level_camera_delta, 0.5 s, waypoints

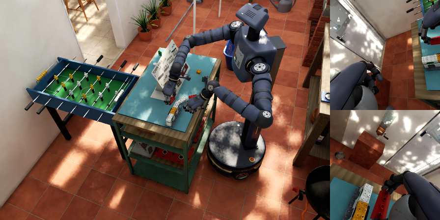R -52 1357 1254, 1 100 1, -55 1 -83, 57, tips 14 10 124, 23 82 125, 6 83 125, -10 43 56, -22 42 51. L 84 1253 1061, 0 100 0, 99 0 14, 35, tips 15 -12 111, 15 -81 112, 6 -43 74, -10 -40 66, -21 -39 59. Base. Camera 2437, -5 76 65, 100 7 0

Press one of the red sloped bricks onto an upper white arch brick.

R486582446499480500486t504534493i498480497m499483496r500499500l500500500 L501500499500500501501t500499500i500500500m500500499r500500499l500500500 B500500500
